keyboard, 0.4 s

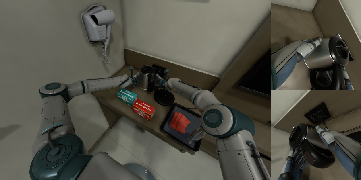R 108 526 575, -88 32 34, 47 50 73, 27, tips 56 104 75, 27 140 92, 4 150 96, -16 140 94, -40 120 81. L 62 536 593, 91 35 24, 41 -55 -73, 34, tips 69 -88 87, 33 -131 102, 6 -142 106, -22 -128 105, -46 -111 90. Camera 626, 0 74 67, 100 0 0

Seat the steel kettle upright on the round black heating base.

R> d2 w7 x16 index 0 1 -1 middle 0 -1 0 ring -2 0 0 L> d9 s12 q5 x15 index -1 1 1 middle -1 2 2 ring 1 -2 -1
